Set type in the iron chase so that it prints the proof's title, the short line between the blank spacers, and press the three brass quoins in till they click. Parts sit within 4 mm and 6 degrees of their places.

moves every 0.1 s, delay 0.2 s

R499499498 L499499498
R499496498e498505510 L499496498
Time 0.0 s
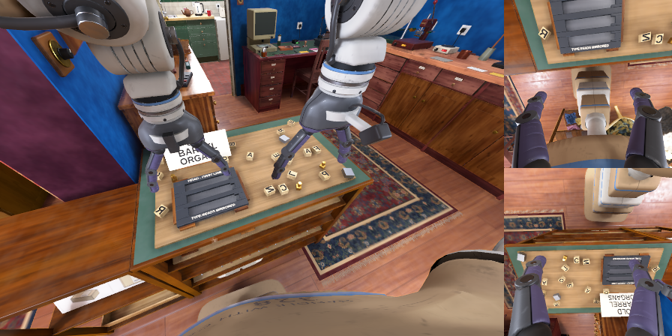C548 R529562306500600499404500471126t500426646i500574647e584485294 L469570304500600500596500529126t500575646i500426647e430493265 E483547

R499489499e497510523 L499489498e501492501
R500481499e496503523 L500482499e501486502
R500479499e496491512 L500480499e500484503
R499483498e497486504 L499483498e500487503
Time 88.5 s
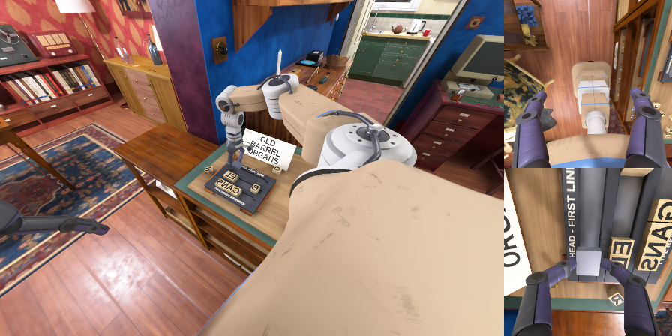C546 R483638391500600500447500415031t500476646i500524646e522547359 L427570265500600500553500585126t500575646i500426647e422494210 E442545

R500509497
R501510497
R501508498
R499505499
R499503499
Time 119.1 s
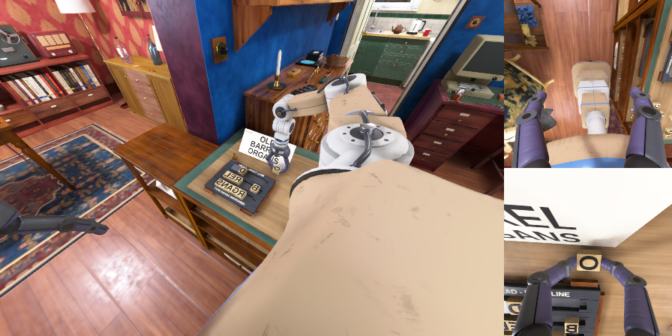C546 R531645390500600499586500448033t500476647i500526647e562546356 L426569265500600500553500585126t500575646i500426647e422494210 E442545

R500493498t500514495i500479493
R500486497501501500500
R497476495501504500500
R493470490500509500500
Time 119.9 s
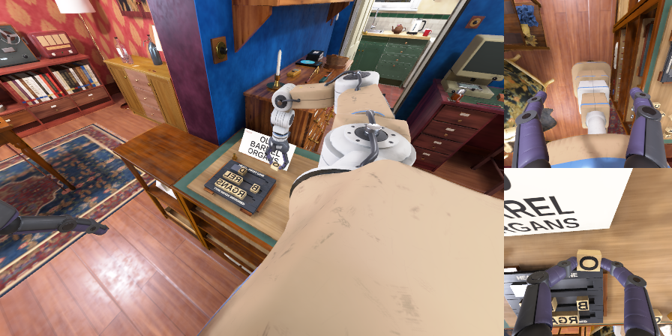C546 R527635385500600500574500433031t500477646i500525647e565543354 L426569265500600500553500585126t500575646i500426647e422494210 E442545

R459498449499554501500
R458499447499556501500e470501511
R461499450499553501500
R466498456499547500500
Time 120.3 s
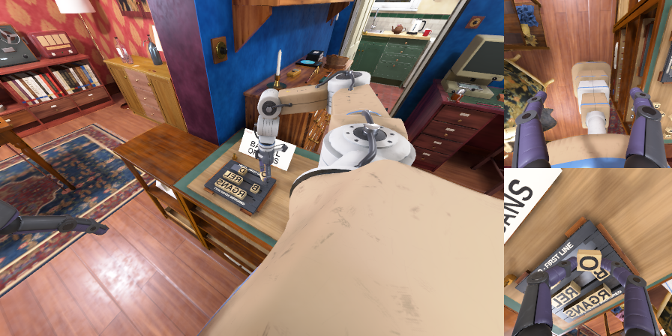C546 R512633367500600501515501401031t500477646i500525647e561544356 L426569265500600500553500585126t500575646i500426647e422494210 E442545

R475502466499536500500
R481506475499527501500
R489508485499516501500
R495507492499508500500
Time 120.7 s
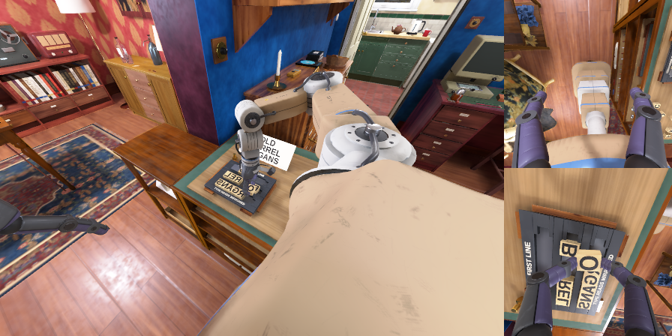C546 R499634351500600501457501410031t500477646i500525647e547545360 L426570265500600500553500585126t500575646i500426647e422494210 E442545

R499503497500503500500
R500500498
hold
hold
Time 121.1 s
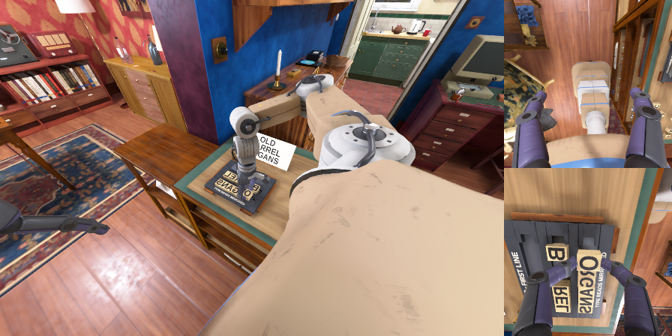C546 R497637348500600501447501415031t500477646i500525647e543547360 L426569265500600500553500585126t500575646i500426647e422494210 E442545

R500498500
R500499501
R500503500
R500508499
R500511499
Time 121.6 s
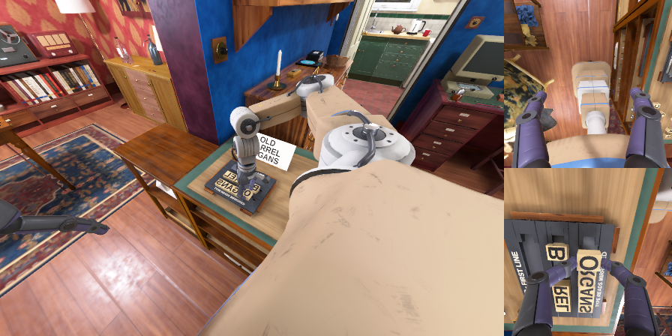C546 R496637349500600501447500415031t500477646i500525647e543547360 L426569265500600500553500585126t500575646i500426647e422494210 E442545

R500510499
R499508499
R499505500
R499502499
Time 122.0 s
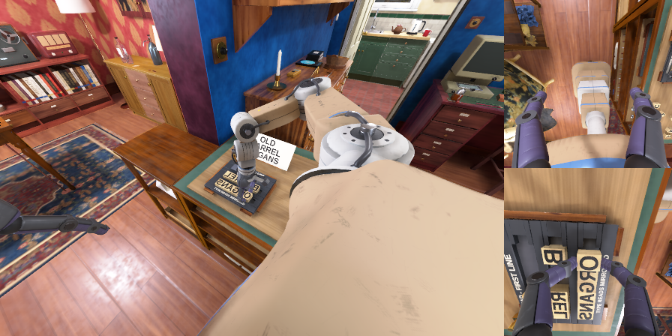C546 R496642349500600500447500415031t500477646i500525647e542549360 L426569265500600500553500585126t500575646i500426647e422494210 E442545

hold
hold
hold
R500500499t500507498i500489497
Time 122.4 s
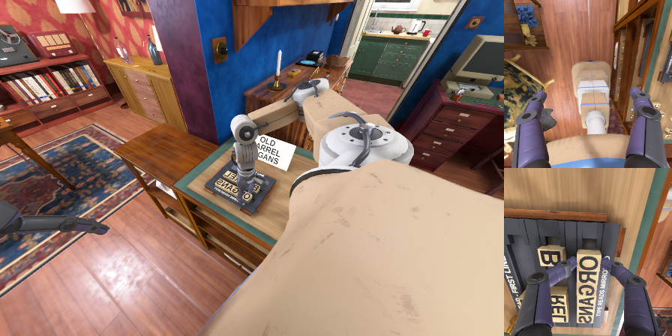C546 R496643349500600500447500415030t500477646i500524646e542550360 L426569265500600500553500585126t500575646i500426647e422494210 E442545

Rt500499500i500499500
Rt500498500i500502500
Rt500496500i500504500
Ri500504500
R501498499
R501493499500501500500t500497500i500504501
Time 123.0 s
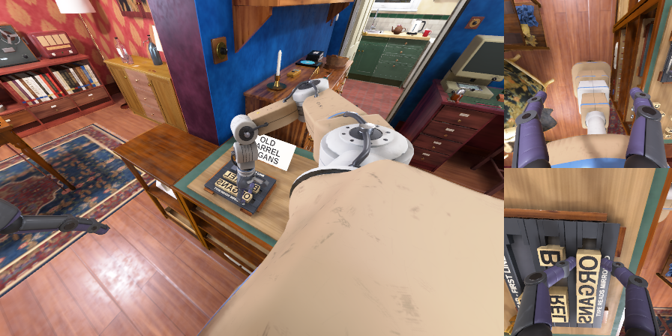C546 R496644349500600500447500415035t500474646i500526646e542550360 L426570265500600500553500585126t500575646i500426647e422494210 E442545

R502486500500502500500t500495500i500505501
R507478502500505501500t500497500i500502500
R516473504501510501500t500498500i500501500
R527478509502518502500
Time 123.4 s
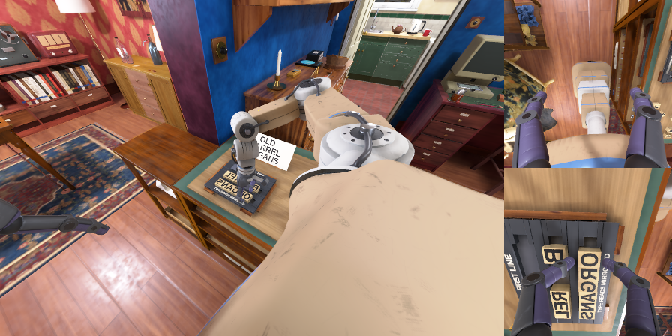C546 R496640349500600500445500416044t500470646i500530647e542549360 L426569265500600500553500585126t500575646i500426647e422494210 E442545

R537487514502525502500
R550494520503534503500
R558497523504540503500
R564498525505544502500
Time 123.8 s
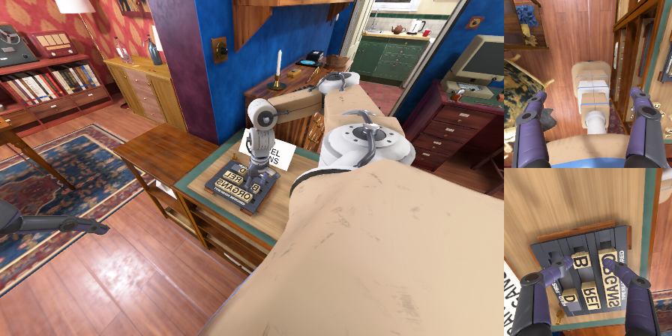C546 R508633355497600503423500436045t500469646i500531646e556545358 L426569265500600500553500585126t500575646i500426647e422494210 E442545

R567498526506547501500e550493470
R568499527507548500500e542495470
R568499528507548499500e532497473
R568498528506547498500
